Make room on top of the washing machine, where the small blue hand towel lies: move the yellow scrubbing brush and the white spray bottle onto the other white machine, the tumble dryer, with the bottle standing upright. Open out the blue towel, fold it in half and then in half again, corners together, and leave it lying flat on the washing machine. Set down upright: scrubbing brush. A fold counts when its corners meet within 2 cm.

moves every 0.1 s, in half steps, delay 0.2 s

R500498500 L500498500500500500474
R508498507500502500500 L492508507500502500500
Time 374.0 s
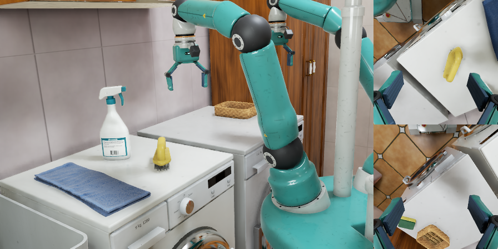C515 R580545597500600500403500475096e630520557 L498551536500600500403500475096e539510479

R523498517500508500500 L481524515500506500500
R537498530500512500500 L467542527500508500500
R547496540500516500500 L453556540500512500500
R551498542500518500500 L446566546500514500500
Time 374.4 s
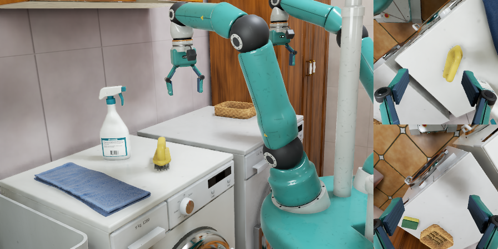C515 R585545600500600500402500480096e633519558 L494556539500600500402500479070e537510483

R552498540500518500500 L444570547501514502500
R546496534500514500500 L444572547501514502500
R534496524500510500500 L444570547501514502500
R518498515502506499500 L448572543501512502500
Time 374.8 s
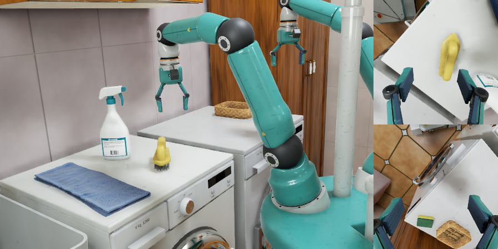C515 R596545609499600500400499492096e638520562 L482572550501600500401501489070e528513495

R506498506502504499500 L459576534501510502500
L475566521501508502500
L490550508
L498528501
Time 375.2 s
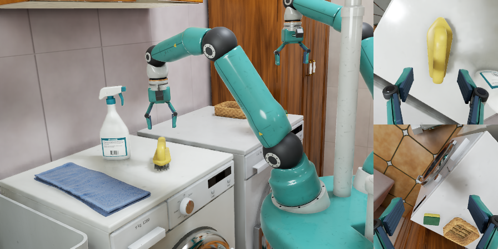C515 R598545611500600500400500496096e640520562 L473588557501600500400501497070e520518504

hold
hold
hold
L502498499
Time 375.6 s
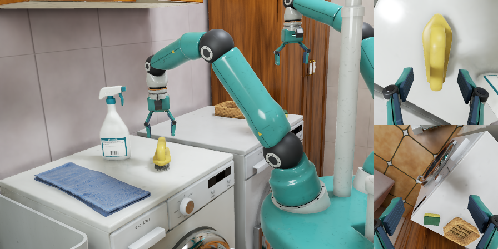C515 R598545611500600500400500496096e639520562 L473592558500600500400500497070e519518505

hold
R501496497
hold
hold
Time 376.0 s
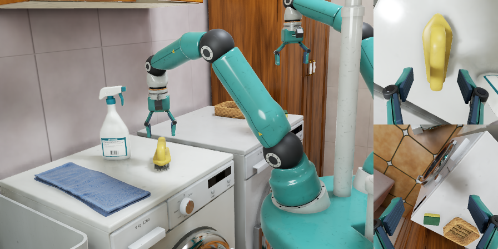C515 R598545611500600500400500496096e639520562 L473592558500600500400500497070e520518505

L499500498500500500486
L499518498500498500500
L496536497
R500496500 L496540497500498500500
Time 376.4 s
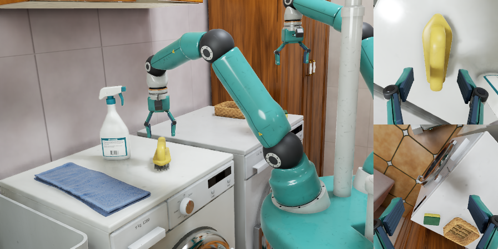C515 R598545611500600500400500496096e639520562 L473594557500600500400500497062e519518505

L497534499500498500460
L499520498500498500460
L499508498500500500460
L502500499500500500460
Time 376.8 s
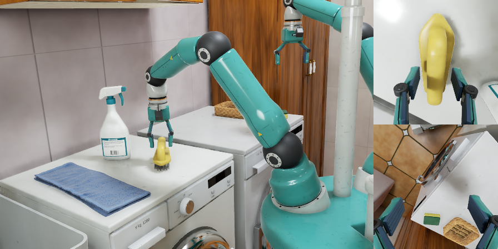C515 R598545611500600500400500496096e639520562 L472602557500600500400500495039e517520506

L502500499
hold
hold
L500488500
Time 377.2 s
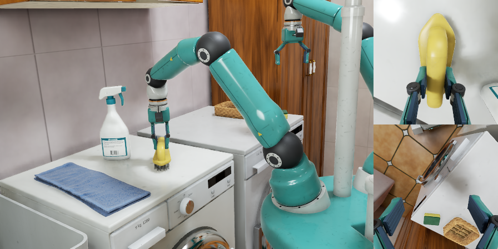C515 R598545611500600500400500496096e639520562 L472602557500600500400500495024e517520506

L500474500
L500466500
L502470499
L501482497
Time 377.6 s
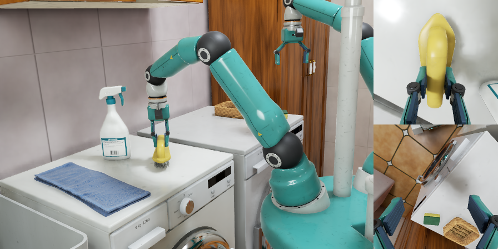C515 R598545611500600500400500496096e639520562 L472598557500600500400500495024e518519506

hold
hold
hold
hold
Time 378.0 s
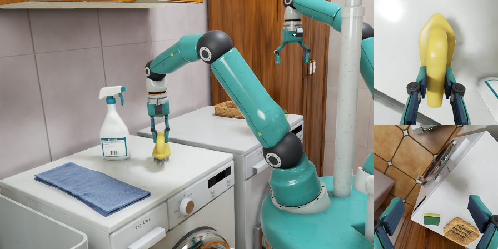C515 R598545611500600500400500496096e639520562 L472596557500600500400500495024e518519505

L500496500
L500494500
hold
hold
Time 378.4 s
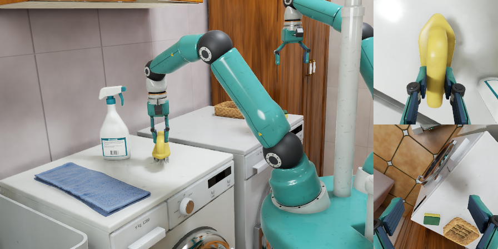C515 R598545611500600500400500496096e639520562 L472596557500600500400500495024e518519505

L501496497
hold
L503496501
L518496515
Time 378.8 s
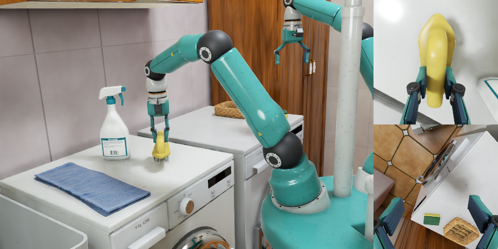C515 R598545611500600500400500496096e639520562 L472596557500600500400500495024e519519505

L534498532
L552498549
L566498561
L574496571
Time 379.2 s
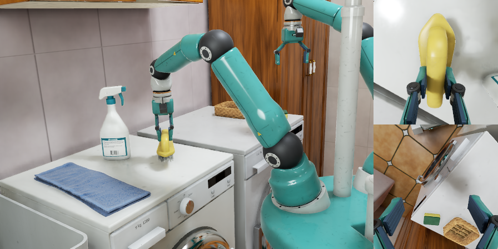C515 R598545611500600500400500496096e639520562 L479596564500600500400500495024e520518507

L575496573
L575496573502500499500
L577496572
L576496570
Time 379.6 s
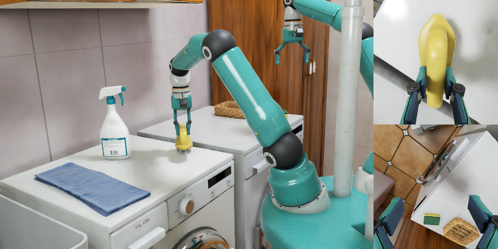C515 R598545611500600500400500496096e639520562 L495596580500600499400500495024e522519515

L576498570
L575498573
L575496573
L577496572
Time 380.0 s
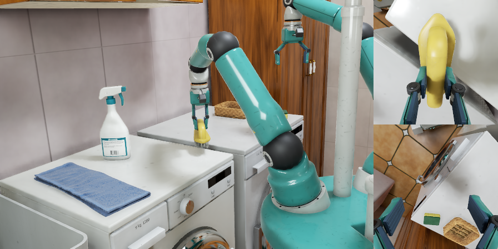C515 R598545611500600500400500496096e639520562 L512596596500600500400500495024e526521527

L576496570
L576496570
L575496573
L575498573
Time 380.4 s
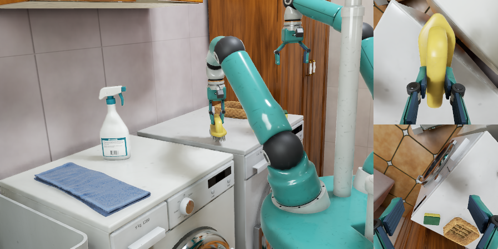C515 R598545611500600500400500496096e639520562 L529596611500600499400500495024e533526541

L572500567
L556510551
L536522532
L515526515
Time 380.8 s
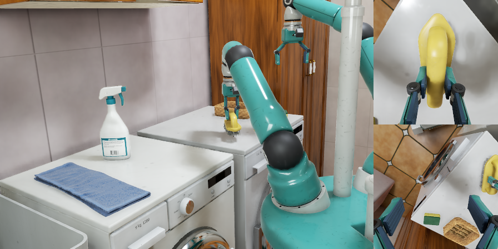C515 R598545611500600500400500496096e639520562 L544597626500600499400500495024e542534554

L505522504
L499512498
hold
hold
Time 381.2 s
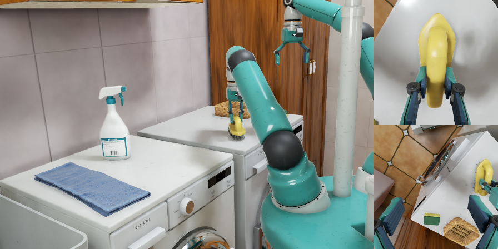C515 R598545611500600500400500496096e639520562 L546602628500600500400500495024e543536556

hold
L502498499500500500538
L502496499
hold
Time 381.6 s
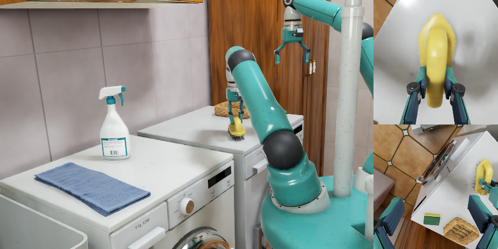C515 R598545611500600500400500496096e639520562 L546602628500600500400500495024e543536556

L499490498
L499470498
L500448500502500499540
L499430507507500496532
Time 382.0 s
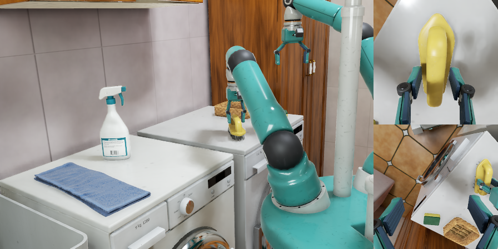C515 R598545611500600500400500496096e639520562 L546600628500600500400500495058e543536556

L496424518517500493500
L493444529526500490500
L493472536531500485500
L491486537532500484500
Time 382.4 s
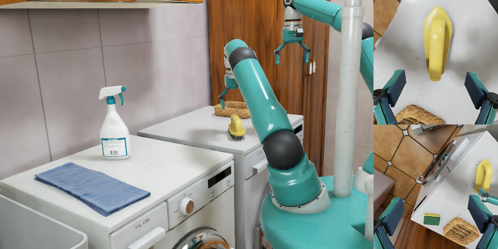C515 R598545611500600500400500496096e639520562 L545586632505599512400506496090e543533553

L490486540535500485500
L486482537536498487500
L483476535534496488500
L477472533535492489500
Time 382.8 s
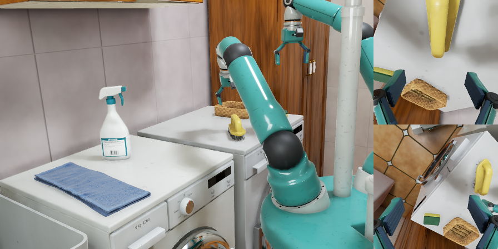C515 R598545611500600500400500496096e639520562 L543583641516592536402518498090e537529548

L474470531536490491500
L468468525535488492500
L463466520535486492500
L458466519534484495500
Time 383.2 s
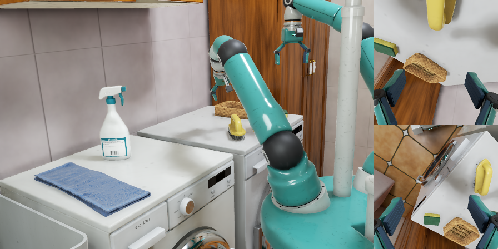C515 R598545611500600500400500496096e639520562 L537577648519578560403525497090e533526541

L451468516533482498500
L446468510531478499500
L442470503530476500500
L437472498528476501500
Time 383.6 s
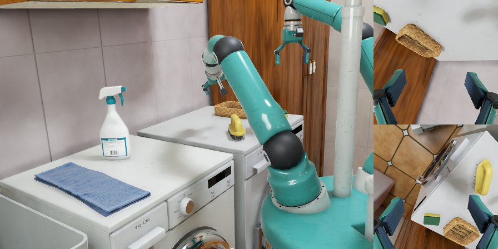C515 R598545611500600500400500496096e639520562 L526571651511560579405530490090e529523535

L434474493526474502500
L435480486523474503500
L440484483520476503500
L438486480518476504500
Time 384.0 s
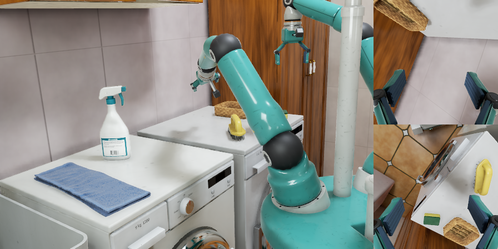C515 R598545611500600500400500496096e639520562 L512566650494544590408531478090e527521529

L428490469517470506500
L420494460514466508500
L421498453512466509500
L425502448512466509500
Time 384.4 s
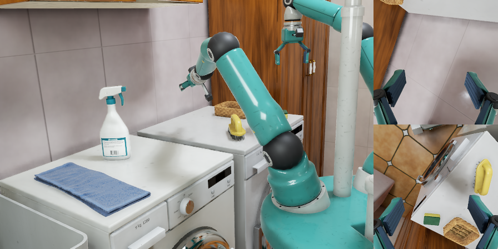C515 R598545611500600500400500496096e639520562 L497564644473532591412532463090e525520524

L427504442510464510500
L430506436508464510500
L434508431504464511500
L436508426502464512500
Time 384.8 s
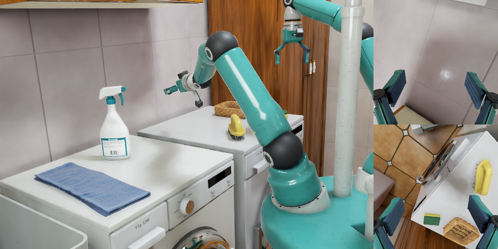C515 R598545611500600500400500496096e639520562 L481565631449522583422529444090e524519520

L441510423500464512500
L445512418498464513500
L452512414496464514500
L459510411493464513500
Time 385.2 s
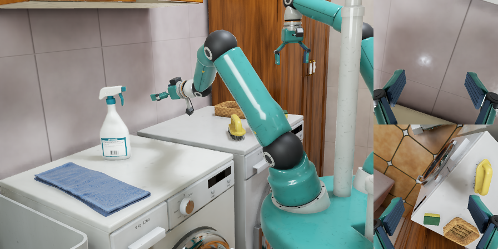C515 R598545611500600500400500496096e639520562 L468568614427516566438523425090e523519517

L470508409491466512500
L473508407491466512500
L475506406489466513500
L475506406489466513500
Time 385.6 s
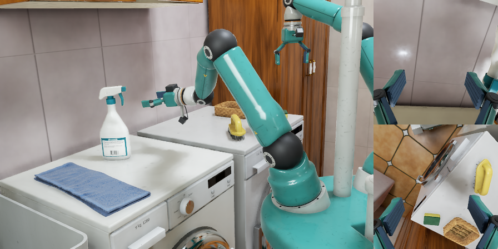C515 R598545611500600500400500496096e639520562 L460571594411511544457512411090e523518514

L473506407489466513500
L459506427491472512500
L437504462495482507500
L430504489497490504500
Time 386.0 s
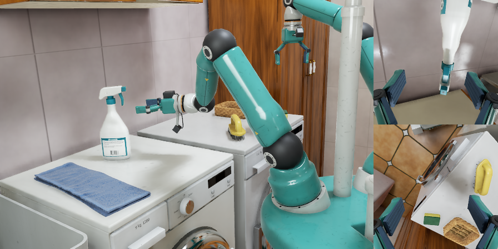C515 R598545611500600500400500496096e639520562 L453572575402505522478501402090e521519513

L442502503
L464498506
L486496503
hold
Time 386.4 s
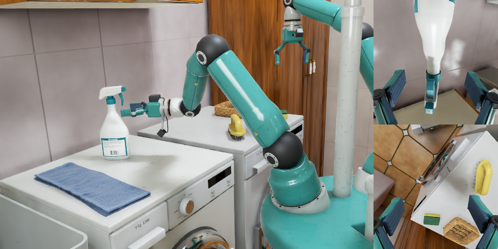C515 R598545611500600500400500496096e639520562 L441573574401503517483500401090e517522515

hold
L482500505500500500480
L463500512500500500472
L452502513
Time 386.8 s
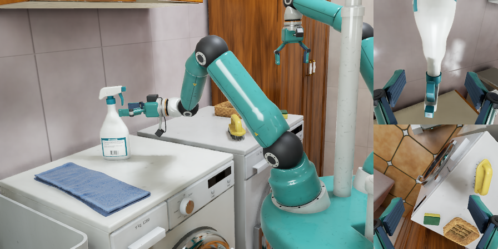C515 R598545611500600500400500496096e639520562 L439573575402503517483500401090e516523515

L453502510
L458498507
L466498505500500500460
L481498504500500500460
